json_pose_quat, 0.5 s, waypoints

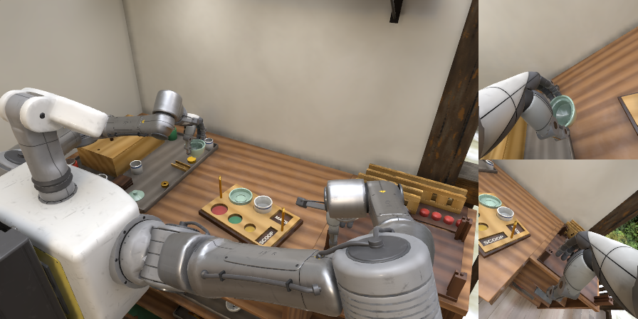R 447 -442 176, 0 0 -100, 100 9 0, 70, tips 12 8 134, 25 94 136, 6 94 135, -11 94 131. L 635 117 166, 2 0 -100, -99 -14 -2, 62, tips 12 -9 134, 26 -88 135, 6 -88 135, -11 -47 60. Base. Camera -247 -572 866, 71 41 -57, 49 -87 -2
{"right": {"position": [0.447, -0.442, 0.176], "rotation": [0.001, 0.673, 0.739, 0.000], "gripper": 0.070, "thumb": [0.012, 0.008, 0.134], "index": [0.025, 0.094, 0.136], "middle": [0.006, 0.094, 0.135], "ring": [-0.011, 0.094, 0.131]}, "left": {"position": [0.635, 0.117, 0.166], "rotation": [0.006, -0.753, 0.657, -0.005], "gripper": 0.062, "thumb": [0.012, -0.009, 0.134], "index": [0.026, -0.088, 0.135], "middle": [0.006, -0.088, 0.135], "ring": [-0.011, -0.047, 0.060]}, "base": [0.000, 0.000, 0.000]}

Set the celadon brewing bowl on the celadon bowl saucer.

{"right": {"position": [0.446, -0.442, 0.176], "rotation": [0.001, 0.673, 0.739, 0.001], "thumb": [0.011, 0.007, 0.134], "middle": [0.006, 0.093, 0.135]}, "left": {"position": [0.613, -0.022, 0.205], "rotation": [0.006, -0.784, 0.620, -0.005], "gripper": 0.048, "thumb": [0.013, -0.027, 0.132], "index": [0.025, -0.079, 0.134], "middle": [0.007, -0.079, 0.134], "ring": [-0.011, -0.046, 0.060]}}
